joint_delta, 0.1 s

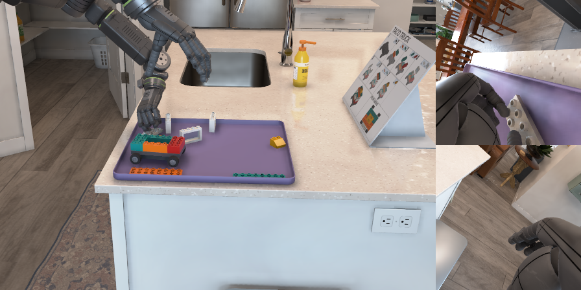R joints 120 29 -118 101 -103 61 -103, 576 -82 339, 0 0 -100, 100 0 0, 81, tips 13 -10 103, 18 89 104, 3 90 105, -11 90 102, -24 88 86. L joints 48 75 -90 73 142 -59 -151, 383 432 16, 32 -12 -94, 34 94 0, 10, tips 15 -23 91, 15 -55 92, 6 -37 63, -8 -34 56, -18 -33 50. Torso joints 908. Base. Camera 779 -954 588, -14 91 -40, 99 15 1

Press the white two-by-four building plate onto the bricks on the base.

R500500500501500500500500 L491523499541517568589501t500500499i500500500m500500500r501500500l500500500 B500500500
